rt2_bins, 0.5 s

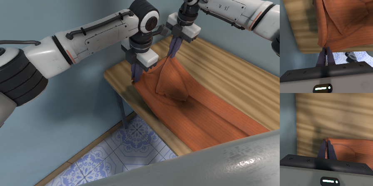R 614 -297 907, 12 7 -99, -87 -47 -14, 7. L 506 -93 907, 13 7 -99, -87 -46 -15, 7. Base. Head -14 54. Camera 140 -18 1317, 56 -14 -81, -25 -97 0

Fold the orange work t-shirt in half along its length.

0 131 130 153 137 112 128 242 131 129 153 136 111 128 242 128 128 128 128 128
